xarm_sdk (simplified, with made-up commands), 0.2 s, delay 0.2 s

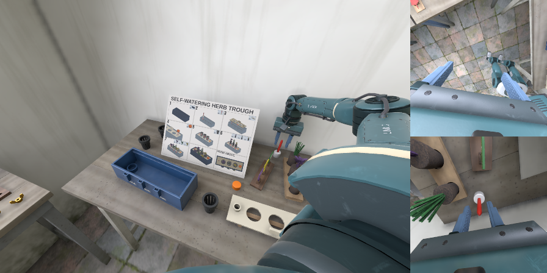R 358 -683 86, 0 0 -100, 89 46 0, 37. L 305 425 485, 0 0 -100, 0 -100 0, 110. Base. Head -36 38. Camera 99 -51 579, 64 -46 -62, -58 -81 0
right.set_servo_cartesian([358.4, -682.6, 85.6, 179.9, -0.3, 117.4])
right.set_gripper_position(284)
left.set_servo_cartesian([305.3, 424.9, 485.3, 179.9, -0.1, 0.1])
left.set_gripper_position(850)
base.move(0.0, 0.0, 0.0)
head.move(-35.8, 38.0)

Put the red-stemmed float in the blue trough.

right.set_servo_cartesian([358.7, -682.3, 72.2, 179.8, -0.2, 117.3])
left.set_servo_cartesian([305.1, 425.1, 485.2, 179.9, -0.1, 0.1])
base.move(0.0, 0.1, 0.0)
head.move(-35.7, 38.0)
